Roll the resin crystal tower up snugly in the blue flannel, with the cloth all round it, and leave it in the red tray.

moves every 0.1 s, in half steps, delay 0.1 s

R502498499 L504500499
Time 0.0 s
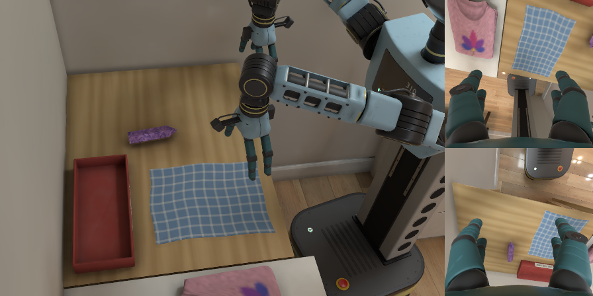C550 R533740532500600500539500408112t519434631i519566631m481566631r481434631e566698599 L523724436500600500460500592112t519566631i519434631m481434631r481566631e598685428

R502494499 L504496499
R502484499e499484498 L504486499e497490503
R504470499e498470500 L504470499e498472501
R504454499e498454500 L504454499e498456501
R504440499e499446498 L504440499e497452505
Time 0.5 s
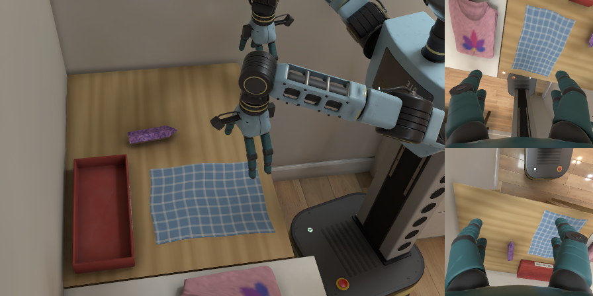C550 R533738532501600500539500408112t519434631i519566631m481566631r481434631e566696599 L523722436500600500460500592112t519566631i519434631m481434631r481566631e598683428

R502432499e499440496 L504434499e496452509
R502434499e499440496 L504436499e496452509
R502442500e499444498 L504444499e497452505
R502446500e499446498 L504446499e497452503
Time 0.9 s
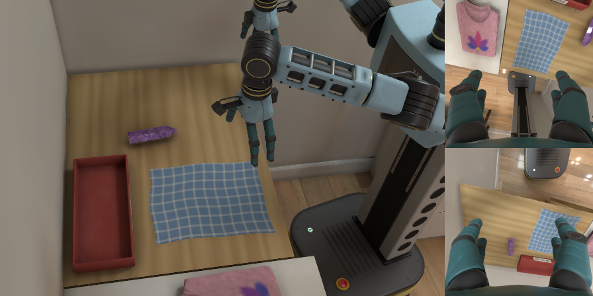C550 R534727532501600500539500408112t519434631i519566631m481566631r481434631e566686599 L523711436500600500460500592112t519566631i519434631m481434631r481566631e597674429

R502450499e498448500 L504448499e498450501
R504446499e499446498 L504446499e497450503
R504446499e499446498 L505446497e497450503
R504446499e499446498 L505446497e497450503
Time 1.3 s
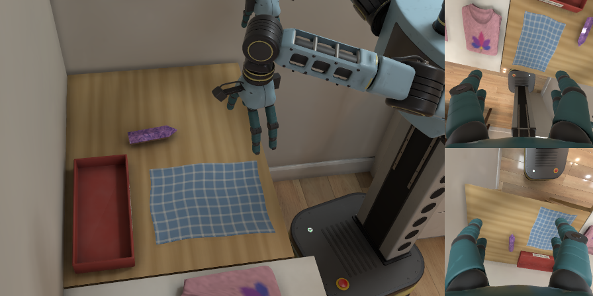C550 R533718532501600500539500408112t519434631i519566631m481566631r481434631e566677599 L523701436500600500460500592112t519566631i519434631m481434631r481566631e597664429

R502450499e499446498 L504452499e498450500
R502460499e498450500 L504462499e499450494
R502474499 L504476499
hold
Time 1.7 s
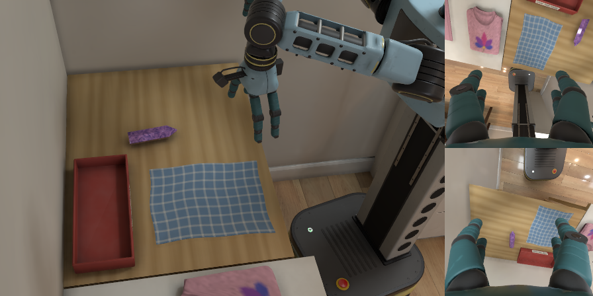C550 R533709532500600500539500408112t519434631i519566631m481566631r481434631e566667599 L523692436500600500460500592112t519566631i519434631m481434631r481566631e597655428

hold
R503500497t500501500i500499500m500499500r500501500 L508502500500498500500t500499500i500501500m500501500r500499500
R503508480t500512500i500488500m500488500r500512500 L522516495500492500500t500488500i500512500m500512500r500488500
R502520457 L540534489500482500500
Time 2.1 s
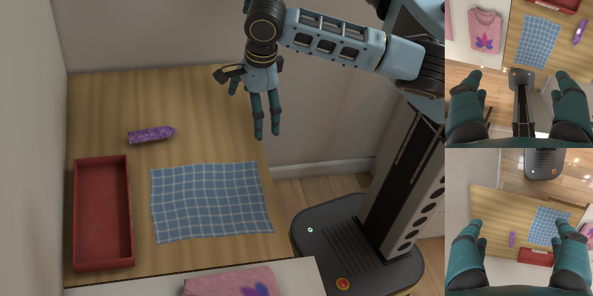C550 R533708531501600500539500408112t519435631i519565631m481565631r481435631e566665599 L523692436500600500460500592112t519565631i519434631m481434631r481566631e599652426

R502534431500498500500t500511500i500489500m500489500r500511500 L560558482500470502500t500489500i500511500m500511500r500489500
R501544410t500510499i500490499m500490499r500510499 L576574477502462500500t500489500i500511500m500511500r500489500
R500552397500496502500t500502500i500497500m500497500r500503500e453464421 L586586476502458500500t500489500i500511500m500511500r500489500
R499556393t500512501i500482501m500482501r500518501e452468410 L590588477502456499500t500489500i500511500m500511500r500489500e558492423
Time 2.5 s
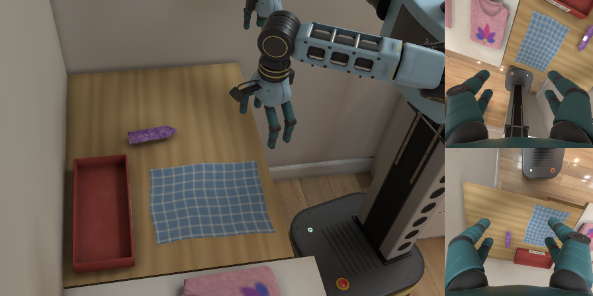C550 R533714519501600501540500408085t519450631i519551631m481551631r481449631e559660588 L533703433499600499444500583085t519550631i519449631m481449631r481551631e609646411

R499556393498496501500t500501500i500499500m500499500r500501500e453476404 L592590479502456499500t500489500i500511500m500511500r500489500e554504429
R499556393t500512500i500483500m500483500r500517500e455488398 L592590479502456499500t500489500i500511500m500511500r500489500e548518427
R499556393498496501500t500498499i500502499m500502499r500498499e459498396 L590590478500456498500t500489500i500511500m500511500r500489500e544532428
R499558393498496501500t500508500i500488499m500488499r500512499e464508395 L588590478500456498500t500495500i500509500m500509500r500490500e542540430
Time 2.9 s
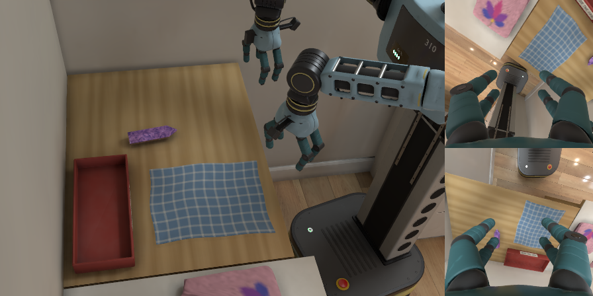C550 R533723502501600501542501409072t519455632i519544632m481544632r481456632e552656575 L547717430499600500425500567063t519538631i519459632m481459632r481541631e617646402

R499558393t500496499i500507499m500507499r500493499e469516392 L588590478500454498500t500496500i500505500m500505500r500495500e541552432
R499558393496496501500e474522393 L587590480500454500500i500502499m500502499r500498499e543560432
R498562399t500495500 L587592480500454500500t500493498i500508498m500508498r500492498e544566437
R497572409498496501500i500504500m500504500r500496500 L587592480500456500500t500499500i500502500m500502500r500499500e547576441
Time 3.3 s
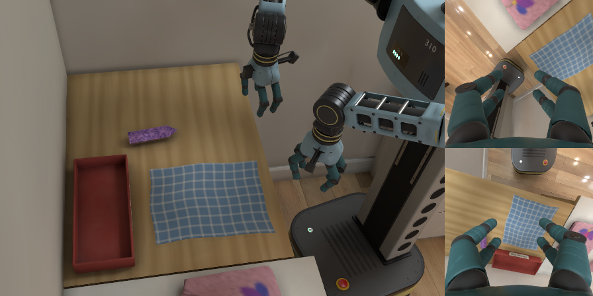C550 R532734483501600501543501410069t519456631i519542631m481542631r481458631e547658555 L562734426499600500410500543048t519532631i519467631m481467631r481532631e626655389

R495588437498496501500 L587592482500456498500e551586444
R491602471498494501500 L585592481500456498500e553590451
R487606513497494503500 L585592481500454498500r500501500e557584460
R487604546497494503500 L583592481500454500500e563578468
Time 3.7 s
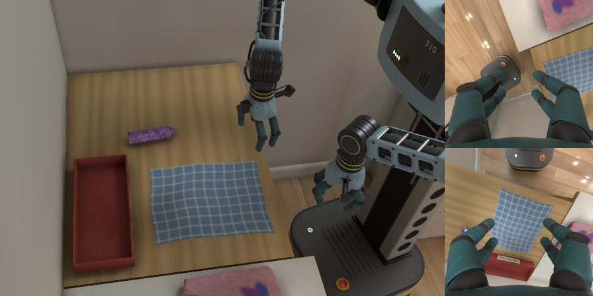C550 R531751470501600501546501411076t519454631i519546631m481546631r481454631e544668540 L579753421499600500401499513045t519530631i519469631m481469631r481531631e638673377

R488598567498494501500 L584592483500454500500e565576477
R488594573e486558550 L584592483500456500500e569574480
R488592573498496500500e488564551 L585592481499456498500e570570490
R487590571500496502500e491570553 L581588480499458498500e567558496
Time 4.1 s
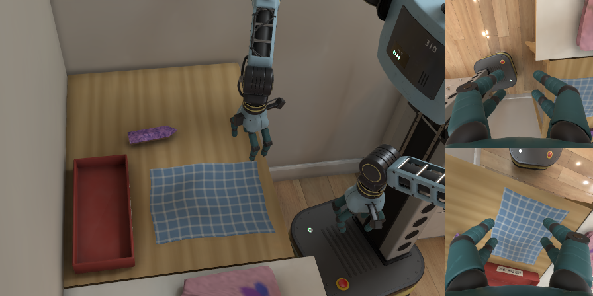C550 R528769481500600500549500413076t519454631i519546631m481546631r481454631e541678548 L594770418499600501401499485045t519531631i519469631m481469631r481531631e651686373

R490576559e496554540 L568574483498464500500
R493558546 L552556490500472500500
R495532528500498500500 L532532495500484500500
hold
